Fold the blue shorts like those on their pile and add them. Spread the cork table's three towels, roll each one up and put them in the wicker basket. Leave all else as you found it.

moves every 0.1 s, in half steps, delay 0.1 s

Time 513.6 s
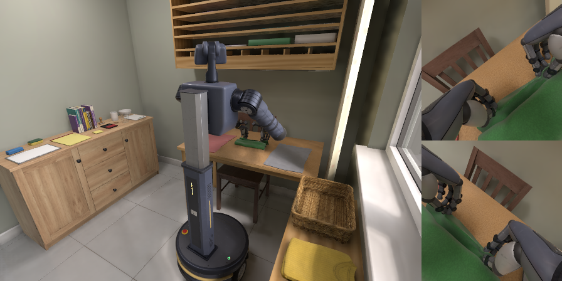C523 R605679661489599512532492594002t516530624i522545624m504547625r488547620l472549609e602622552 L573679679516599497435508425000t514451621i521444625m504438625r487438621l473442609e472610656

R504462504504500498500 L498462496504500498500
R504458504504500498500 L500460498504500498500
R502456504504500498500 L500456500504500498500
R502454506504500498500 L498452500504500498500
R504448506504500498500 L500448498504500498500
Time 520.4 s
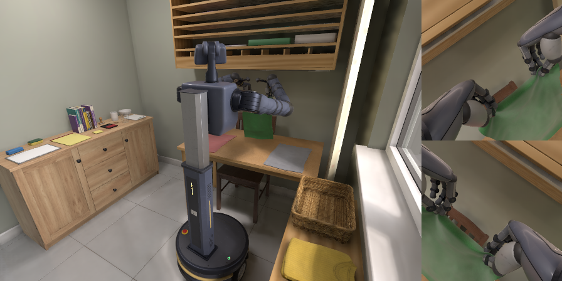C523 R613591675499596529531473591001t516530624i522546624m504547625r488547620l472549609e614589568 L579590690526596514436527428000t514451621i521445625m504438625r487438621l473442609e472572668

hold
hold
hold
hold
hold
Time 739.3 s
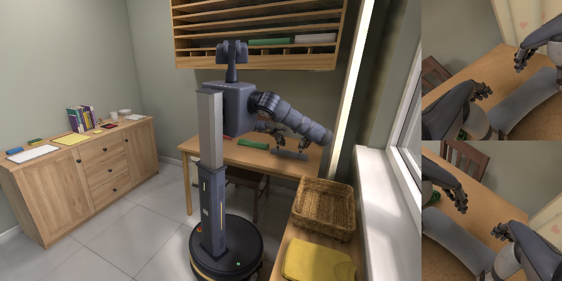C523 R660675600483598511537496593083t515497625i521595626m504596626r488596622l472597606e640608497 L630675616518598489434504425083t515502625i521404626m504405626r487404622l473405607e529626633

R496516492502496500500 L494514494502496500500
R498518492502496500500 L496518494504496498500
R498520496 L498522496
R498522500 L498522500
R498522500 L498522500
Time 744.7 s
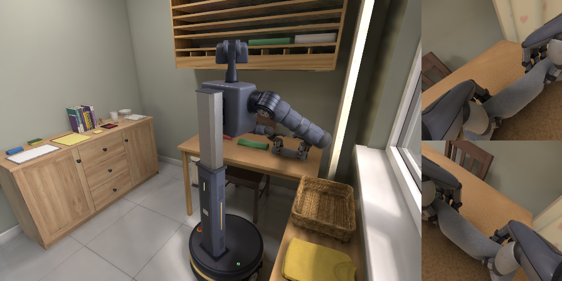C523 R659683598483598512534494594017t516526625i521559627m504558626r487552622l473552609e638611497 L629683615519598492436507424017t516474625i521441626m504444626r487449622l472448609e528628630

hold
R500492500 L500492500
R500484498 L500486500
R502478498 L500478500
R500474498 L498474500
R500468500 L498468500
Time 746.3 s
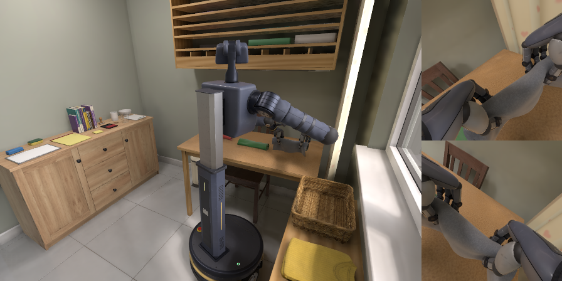C523 R658664597483598513535494593017t516526625i521559627m504558626r487552622l473552609e642603491 L629664615519598492434507425017t516474625i521441626m504444626r487449622l472448609e529624635

L498498500
hold
hold
R490484499500502500500 L492484500500502500500
R480468497500504500500 L482468501500504500500
R468460496500508498500 L470460504500506500500
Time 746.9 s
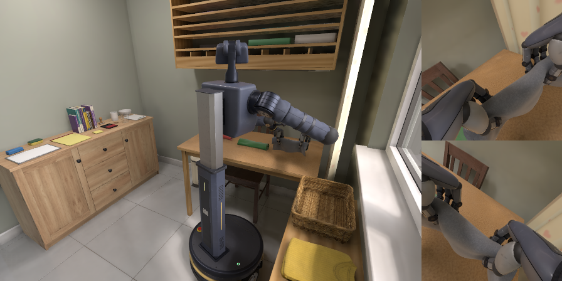C523 R657663597483598513536494593017t516526625i521559627m504558626r487552622l473552609e642603491 L628663615519598492434507425017t516474625i521441626m504444626r487449622l472448609e529624636

R456460496500510498500 L462460506500510502500
R448462497500510500500 L456462510500512502500
R444466497500510502500 L452466510498512500500e460484536
R444470497500512500500 L450472509498512500500e456482536
R444474497500512500500 L452474508500512500500
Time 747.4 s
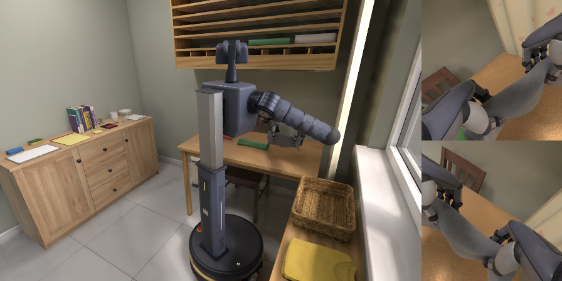C523 R645653596485598514544494590017t515526625i521559627m504558626r487552622l473552609e642602487 L618653617518598490428506431017t516474625i521441626m504444626r487450622l472448609e521621643

R448480497500510500500 L456480508500510500500
R452486496500510500500 L460486506500510500500
R456490496500510500500 L464488506500510502500
R458492496500508500500 L464490506500510502500
R458492496500508500500 L466492506500508500500
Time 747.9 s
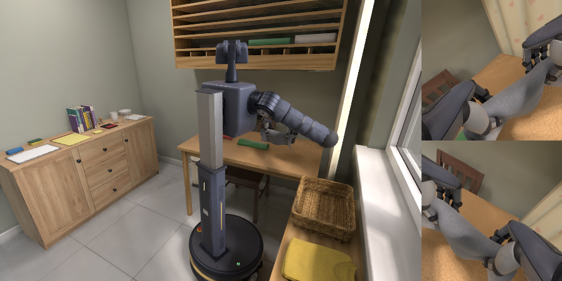C523 R632648595487598516553493584017t515526625i521559627m504558626r487552622l473552609e640606487 L606648618517598488421506439017t517474625i521441626m504444626r487450622l472448609e510618650

R458494496500508500500 L466494504500508500500
R460494496500508500500 L468492504500510500500
R460496496498508502500e495512514 L468494506498510500500
R462496496498508500500e495512516 L468496506498508500500
R466496498500508500500e493516514 L470498504500508500500
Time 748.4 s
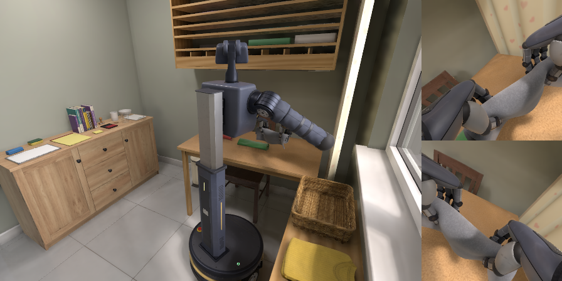C523 R620646594487598517560494580017t515526625i521559627m504558626r487552622l473552609e638610490 L597646620516598487416506446017t517474625i521441626m504444626r487450622l472448609e500615654

R478500497e494512508 L482500501
R492500498500502500500
hold
hold
hold
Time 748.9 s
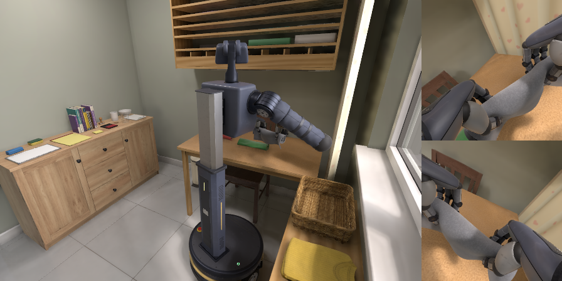C523 R615645594488598518563493578017t515526625i521559626m504558626r487552622l473552609e637613492 L593646620516598486414506449017t517474625i521441626m504444626r487450622l472448609e495613655

hold
L498498502
L498500502
hold
hold
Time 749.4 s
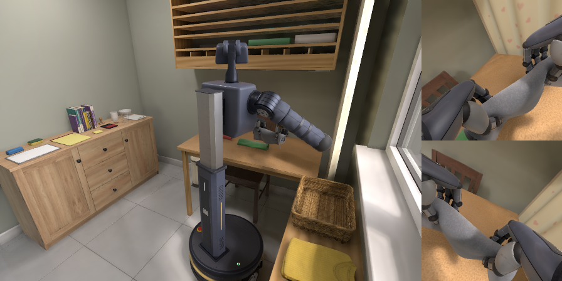C523 R615645594488598518563493578017t515526625i521559626m504558626r487552622l473552609e637613492 L593646620516598486414506449017t517474625i521441626m504444626r487450622l472448609e495613655

hold
B500500498
B500500493
B500500485
B500500476
R502500496 B500500468
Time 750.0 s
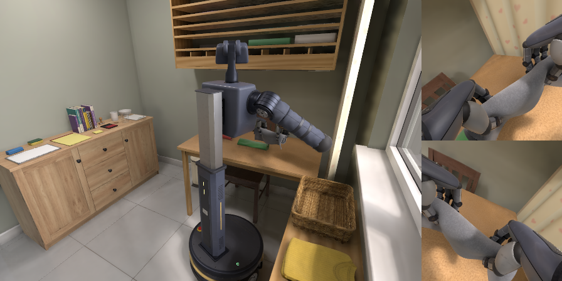C523 R617645591489598518565493576017t515526625i521559626m504558626r487552622l473552609e636613489 L596646618515598485413506451017t517474625i521441626m504444626r487450622l472448609e498613656

L502498498 B500500460
B500500453
B500500447
L500500500 B500500442
B500500436
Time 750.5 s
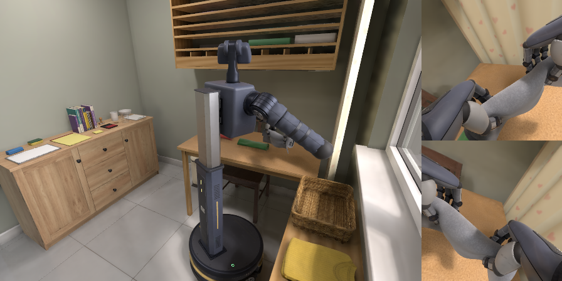C523 R626646574492598520577493564017t515526625i521559626m504558626r487552622l473552609e627613471 L609646604512598483406506467017t517474625i521441626m504444626r487450622l472448609e517613658

B500500431
B500500426
R500500498 B500500423
L500500498500502500500 B500500420
R500498498 B500500419
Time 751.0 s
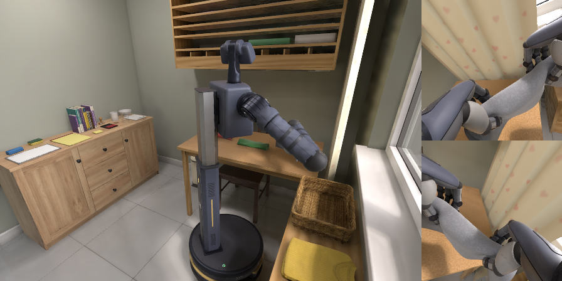C523 R633646543498598521591493541017t514526625i521559626m504558626r487552622l473552609e607613445 L625646577507598480400506494017t517474625i521441626m504444626r487450622l472448609e550613654

L500498500 B500500418
B500500417
B500500417
B500500419
B500500421
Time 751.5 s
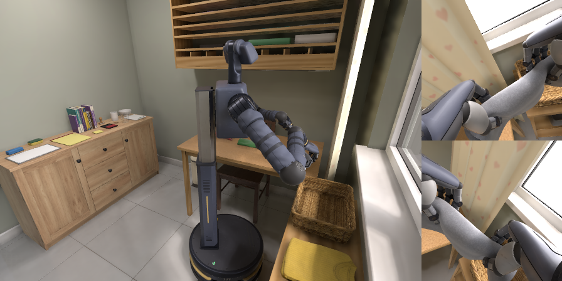C523 R630645508504598521599493510017t514526625i521558626m504558626r487552622l473552609e575612422 L633646542501598479403506525017t517474625i521441626m504444626r487450622l472448609e586613638

B499500424
B499500427
B500500432
B500500437
L500500502 B500500443
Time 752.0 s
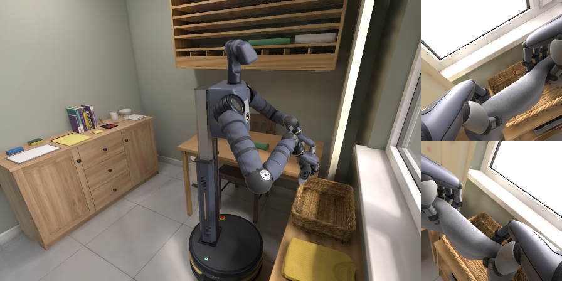C523 R618645479510598519598493483017t514526625i521558626m504558626r487552622l473552609e542612411 L631645511495598480414506551017t517474625i521441626m504444626r487450622l472448609e612613616

B500500450
R500500502 B500500457
L500500502 B500500463
B500500471
B500500479
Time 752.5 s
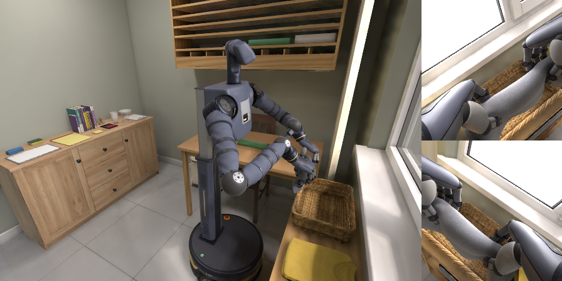C523 R608646463513598517594493466017t514526625i521558626m504558626r487552622l473552609e519612409 L625646492492598481424506565016t517474625i521441626m504444626r487450622l472448609e625613598

B500500487
R500500502 L502498504500498500500
hold
L500500502
hold
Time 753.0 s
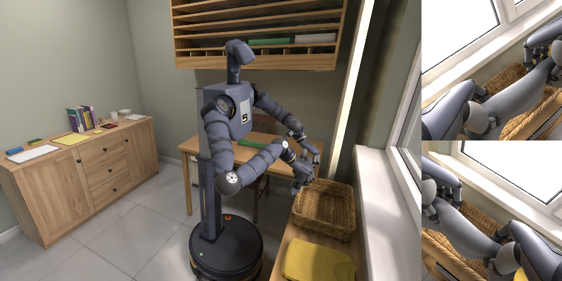C523 R605646460514598517593493463017t514526625i521558626m504558626r487552622l473552609e514613410 L624645489491598481425506566016t517474625i521441626m504444626r487450622l472448609e628613593

hold
R500498500
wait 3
R520500493498498498500 L518500495498498498500
R537502486498498496500 L535502488498498496500
R545504484498498494500 L543504486498498494500
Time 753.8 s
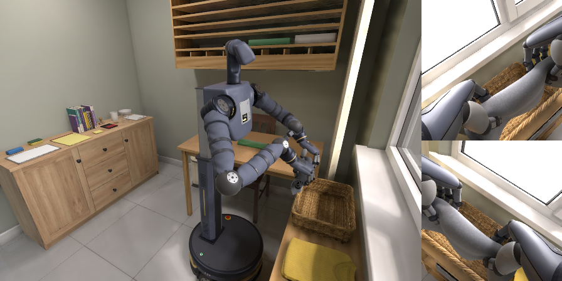C523 R607645460514598516593493464017t514526625i521558626m504557626r487552622l473552609e515613410 L625646489492598480425507566016t517474625i521441626m504444626r487450622l472448609e628613593

R545506484498498494500 L543506486496498494500
R541508484496498494500 L539508486496498494500
R539508484496498492500 L537508486496498494500
R539510484496498492500 L537508486496498492500
R539512482496500492500 L537510484496498492500
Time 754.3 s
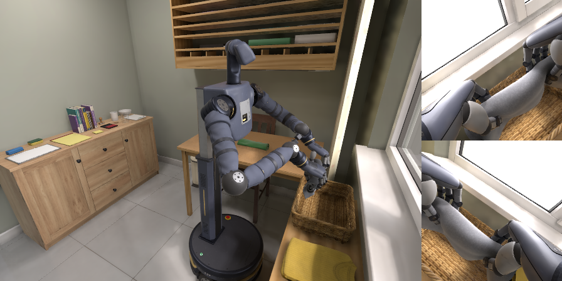C523 R619647455519597514593487467017t514526625i521558626m504557626r487552622l473552609e520614411 L637648485497597477424513564016t517474625i521441626m504444626r487450622l472448609e629613592

R537512484496500492500 L535512484496500492500
R535512482496500492500e512502503 L533514484496500492500
R533514482496500490500e510502503 L533514484496500490500e502502492
R533516482496500490500 L533516482496500490500e499502490
R533520482493500488500 L535518480493500488500e496508490
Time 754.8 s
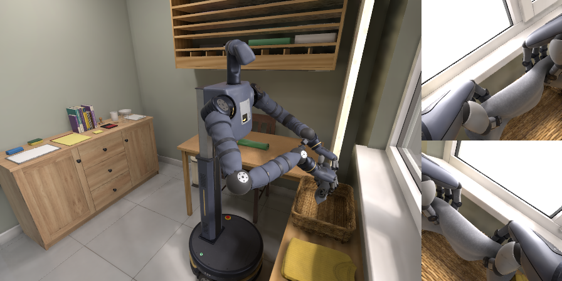C523 R630651450525596510592479468017t514526625i521558626m504557626r487552622l473552609e524615413 L647651480505596474425521563016t517474625i521441626m504444626r487450622l472448609e629614590

R533524480493500488500 L533524482493500488500e492514490
R531526482493500488500 L531526482493500488500e491516488
R529526483493502488500 L531526482493498488500e489516489
R527530483493502488500 L527528485493500488500
R525530485496500490500 L525530487494500490500
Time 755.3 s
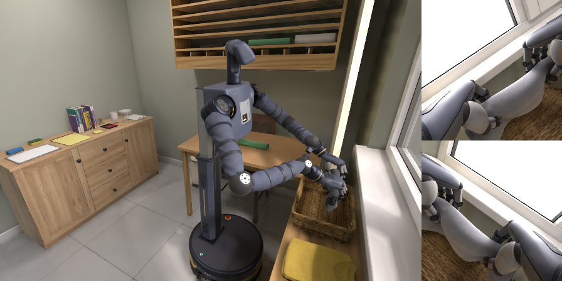C523 R639657445535594504590468469016t515526625i521558626m504557626r487552622l473552609e526618417 L656657475514594469428532561016t516473625i521441626m504444626r487450622l472448609e627617586

R519530489496500492500 L521532489496500492500
R517532489496500492500 L517532489496500494500
R516536491498500494500 L516534491496500494500
R514536491498500494500 L514536493496500494500
R512538493498500494500 L512538493
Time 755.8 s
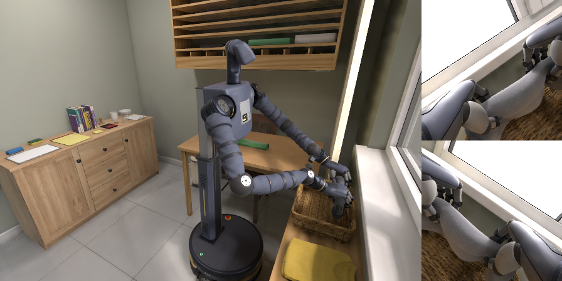C523 R645666442541591501587461471016t515526625i521558626m504557626r487551622l473552609e528623422 L662666471520591465430539560016t516473625i521441626m504444626r487450622l472448609e623622583

R510542494498500496500 L510540494498500496500
R508542496 L508542496
R504542498498502498500 L506542498e485516487
R502526498 L504526500500500498500e492508492
Le496504498
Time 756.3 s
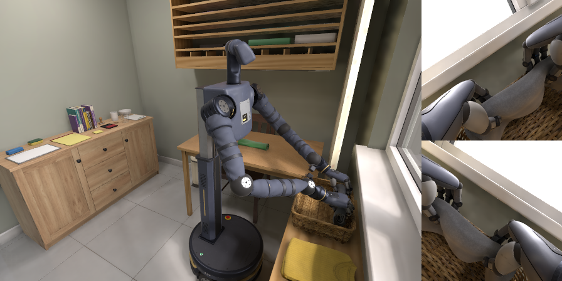C523 R648677440544590499586458471016t515526625i521558626m504557626r487551622l473552609e529628428 L665677470523590463431542559016t516473625i521441626m504444626r487450622l472448609e619627579

R500498500
hold
hold
hold
hold
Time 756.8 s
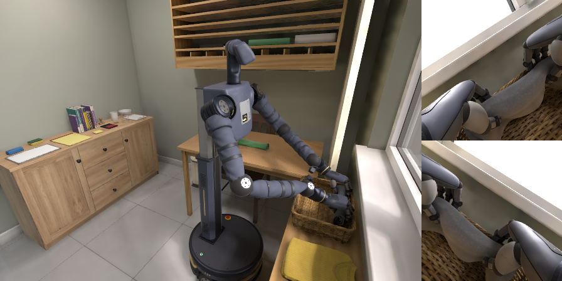C523 R648679440544590499586457471016t515526625i521558626m504557626r487551622l473552609e529629429 L665678470523590463431542559016t516473625i521441626m504444626r487450622l472448609e618627579

R500506500 L500506500
R500512500 L500512500
R500516500 L498516500
R500516498 L498516500
R498514500 L498516502
R496514502502500504500 L498514502500498502500
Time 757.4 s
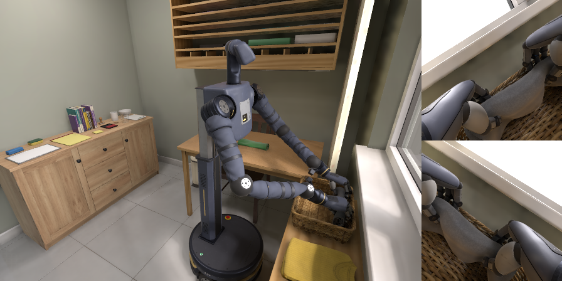C523 R648682440544590499586457471016t515526625i521558626m504557626r487551622l473552609e529630431 L665682470523590463431542559016t516473625i521441626m504444626r487450622l472448609e617629578

R494516502504500506500e507490490 L496514502502498506500
R494516502504500508500e509486488 L494516504504500510500
R492514502504500510500e507488490 L494516504506500510500
R492514502505500512500 L494514504506500510500
R492514502506500510500 L494512502506500510500m500502499
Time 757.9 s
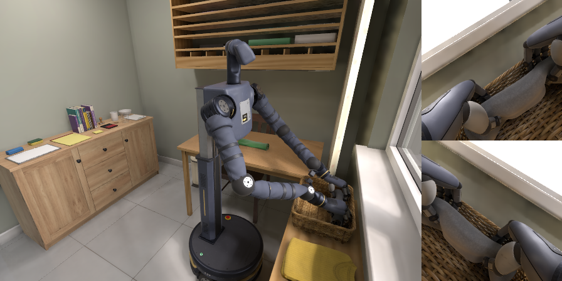C523 R646686441539592502588463470016t515526625i521558626m504557626r487551622l473552609e531628429 L664686471518592466429536560016t516473625i521441626m504444626r487450622l472448609e617628577

R494512502506500510500 L496512504506500510500
R494512502506500510500 L494514504506500510500e518484495
R496512502505500512500 L494514504507500512500e518484495
R496512502505500512500 L496512502507500512500e516486493
R496512502507500512500 L496510502504500510500
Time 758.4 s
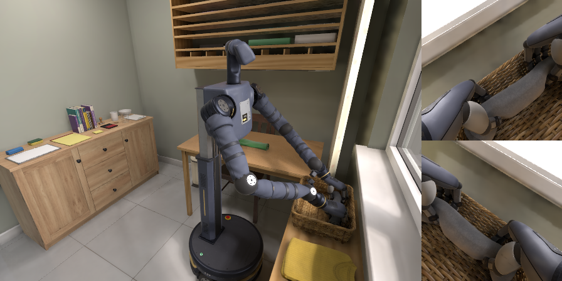C523 R644690442530595507591474468017t515526625i521558626m504557626r487551622l473552609e533625427 L662690472509595472426525562016t516474625i521442626m504444626r487450622l472448609e621625575

L498506502502500506500
hold
R498500502
hold
Rt500505499i500497499 Lt499495499
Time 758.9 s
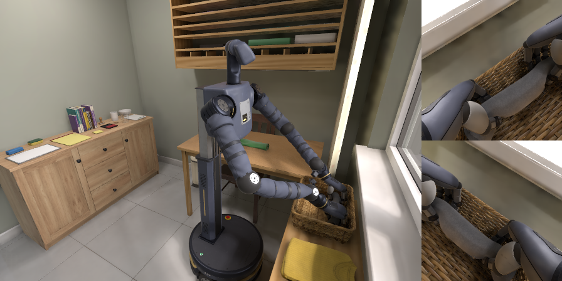C523 R644691442525596510592479468017t515526625i521558626m504557626r487551622l473552609e535624426 L661692472504596474425521562016t516474625i521442626m504444626r487450622l472448609e622624574

R500502498t500499500i500505500m500506501r500508501l498508502 L498500500500500502500t499501500i500496501m500493501r499491502l498492502
R500504498500498502500t500489500i500516501m500516501r499522502l497523503 L496502502t499511500i500482501m500481501r499480502l498479503
R500506500500498500500t500482500i500527500m500526500r499532500l500531500 L496504502500500498500t499518500i500475500m500477500r499469501l499470501
R500504502500500498500t500483499i500522499m500520499r501523499l501525498 L498506502498500496500t499517499i500481499m500477499r501472498l501476499
R498504502498500496500t500490499i500513498m500512499l501514497 L496504500498500496500t500510499i500487498m500486499l501486498
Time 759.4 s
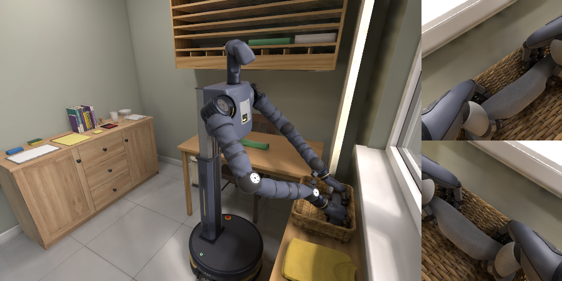C523 R644692442525596510593480468042t515516625i521574627m504572627r486572624l470574612e536623426 L661692472504596474424520562042t515484625i521426627m504428627r486431624l470428613e622624574

R498500502498500496500m500508499r501507499l501507498 L496502500498500496500m500492499r501492498l502492498
R496502502498500496500t500499500m500505500 L498500500498500496500r500496499
R496500500498500496500m500503500 L498500502498500496500i500499500m500497500r500497500l501497499
R496498502496500494500 L496500502498500494500m500498500
R496496502496500492500 L494498502496500492500r500500501
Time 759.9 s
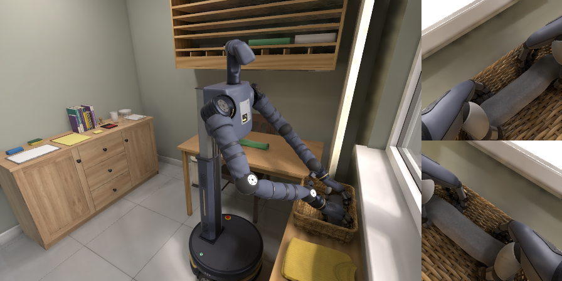C523 R643693442528596508592476469066t515506624i521587625m504587625r487587622l472589609e533626428 L660693473508596472425525562066t515494624i521413625m504413625r487412621l472411609e620626576

R496496504496500492500 L494494502496500492500m500501500r500501500
R496496502496500490500 L494496504496500492500
R494496504496500490500 L496494502494500490500
R494494504493500488500 L494496502493500488500
R496494502493500486500 L494494500493500488500
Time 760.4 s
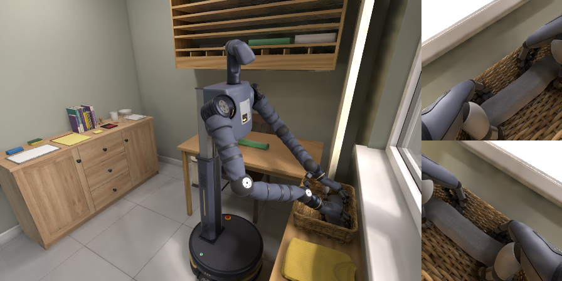C523 R642692443535593504590467470066t515506624i521587625m504587625r487587622l472589609e529630430 L659692473515593468428533561066t515494624i521413625m504413625r487412621l472411609e616630578

R496494502493500488500 L494494502493500488500
R496492502494500490500 L496492502494500490500
R496492502496500492500 L498492502496500492500
R498494502498500492500 L498492502496500492500
R500494502498500494500 L498494502
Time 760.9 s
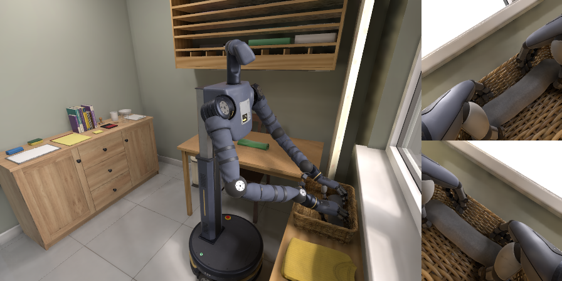C523 R641690443544590499586457472066t515506624i521587625m504587625r487587622l472589609e523634435 L658689473524590463431543558066t515494624i521413625m504413625r487412621l472411609e610634580

L500496500498500498500
hold
hold
hold
R498492500 L500492500
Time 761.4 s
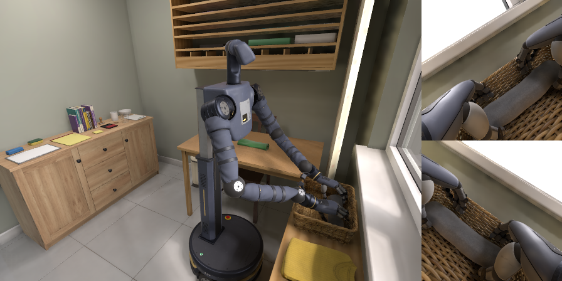C523 R642689444547588498585455473066t515506624i521587625m504587625r487587622l472589609e522635436 L658689474526588461432546558066t515494624i521413625m504413625r487412621l472411609e608635581

R500482500500500502500 L500484500502500502500
R502476498502500504500 L500476500502500504500
R502472498504500506500e508476468 L500472500502500506500
R498468500504500508500e508472464 L498468500504500508500
R496464502504500508500e508472466 L498464502506500508500
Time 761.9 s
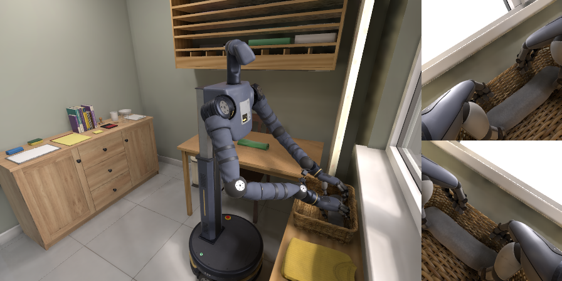C523 R641683443544590500586458472066t515506624i521587625m504587625r487587622l472589609e523632431 L658683474523590463431542558066t515494624i521413625m504413625r487412621l472411609e612632582

R494460502504500510500 L494460502506500510500
R492460504505500512500 L492460504504500510500e532470508
R494474504504500508500 L494474502
L498492502502500502500
hold
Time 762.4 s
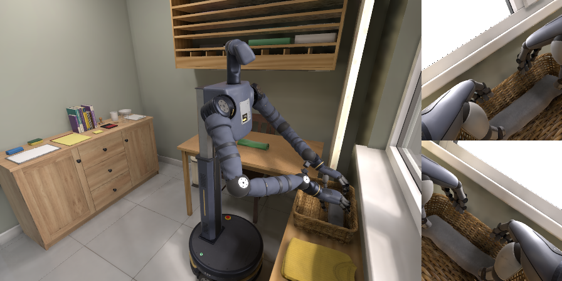C523 R640675444537593503589466470066t515506624i521587625m504587625r487587622l472589609e525625423 L657675474517592466428535560066t515494624i521413625m504413625r487412621l472411609e619625585

hold
R490480506502500504500t500496500i500504500m500504500r500504500l501502500 L490480504502500506500t500504500i500496500m500496500r500496500l500496498
R479460513504500510500t500488500i500513500m500512500r500512500l500508497 L479460513505500512500t500512500i500488500m500487500r500487500l500492497
R467452518507500514500t501486500i500515500m500515500r500515500l500511495 L469452520507500512500t500514500i500485500m500484500r500487500l500487494
R459454522507500514500t501489500r500512499l499510495 L461454522509502512500t500511500r500491500
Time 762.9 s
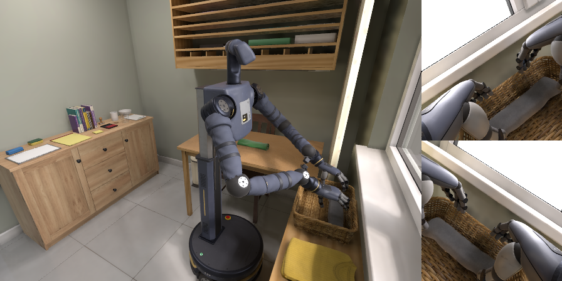C523 R637670446533594505590471469082t515498625i521596626m504595626r487596622l473594607e524623421 L653669476512594469426530561083t515502625i521404626m504404626r487404622l473407608e621623586

R457458524507500512500l500505498 L457458522509502514500r500495500
R457464524507500512500i500501500l500501500e489478477 L457464524507500512500l499496498
R459470522507498512500t500499500e491480480 L457470522507500512500t500501500
R461474522506498510500l500501500e489486487 L459476522506500510500
R461478522506500510500 L461478522504500510500
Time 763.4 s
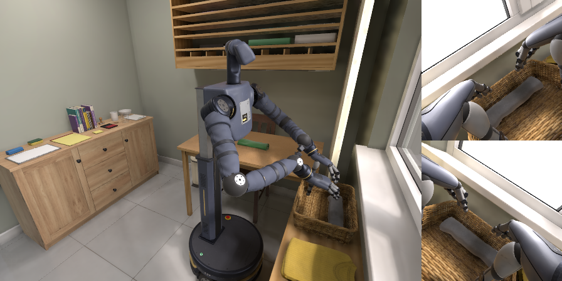C523 R625660453522597511593482468096t515490624i521603625m504603626r487604621l472601604e521618415 L642660483502597475424518563096t515510624i521398625m504397625r487397622l472398604e624619592

R461480522504500510500 L461480522504500510500
R459482522504500510500 L459480522504500508500e505490512
R459486524504500508500 L457484522504500508500
R459490524504500508500 L459490524504500508500
R461492522504500508500 L461494522504502508500
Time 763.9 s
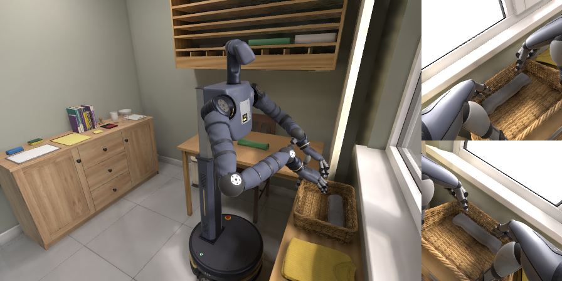C523 R613655459515598516594491467096t515490624i521603625m504603626r487604621l472601604e517616413 L630655489495598479423509563096t515510624i521398626m504397625r487397622l472398604e625616595

R475496513 L475496513
hold
R500500500
hold
hold
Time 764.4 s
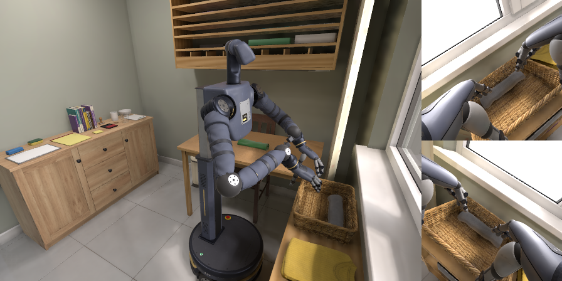C523 R609654462512598517594494467096t515490624i521603625m504603626r487604621l472601604e515616413 L626654492492598480423506564096t515510624i521398626m504397625r487397622l472398604e624617597

hold
hold
hold
L500500498
hold
hold
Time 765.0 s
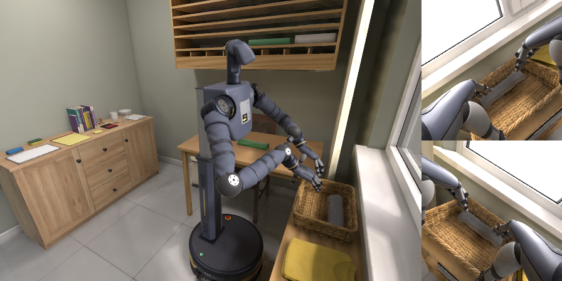C523 R609654462512598517594494467096t515490624i521603625m504603626r487604621l472601604e515616413 L626654492492598480423506564096t515510624i521398626m504397625r487397622l472398604e624617597

hold
B500500501
B500500506
B500500513
B500500521
L500500502 B500500527
R502500502 L500500502500498500500 B500500534
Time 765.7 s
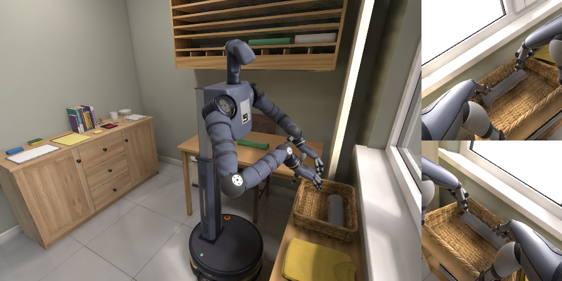C523 R611654465512598518595494470096t515490624i521603625m504603626r487604621l472601604e519616412 L627654495493598480421506561096t515510624i521398626m504397625r487397622l472398604e622617600

L500500502 B500500540
B500500546
B500500551
B500500557
R500500502 L500500502 B500500562
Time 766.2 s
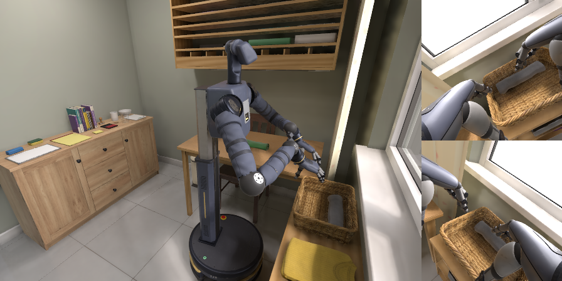C523 R621654480509598519599494486096t515490624i521603625m504603626r487604621l472601604e539616414 L632654513496598479412506547096t515510624i521398626m504397625r487397622l472398604e610617616

B500500566
B500500570
B500500574
B500500577
R498498502500498500500 B500500579
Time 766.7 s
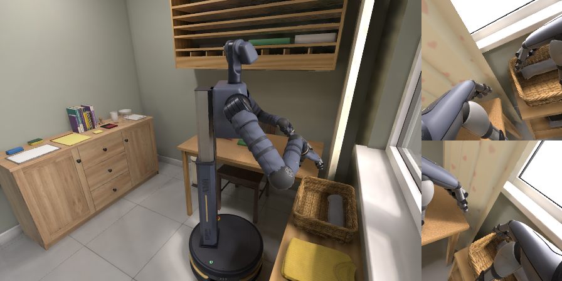C523 R632654508503598521599494511096t515490624i521603625m504603626r487604621l472601604e568617423 L634654542501598479403506523096t515510624i521398626m504397625r487397622l472398604e586617636

B500500582
R500500500 B500500584
R500500500 B500500584
L498498500 B500500584
B500500585
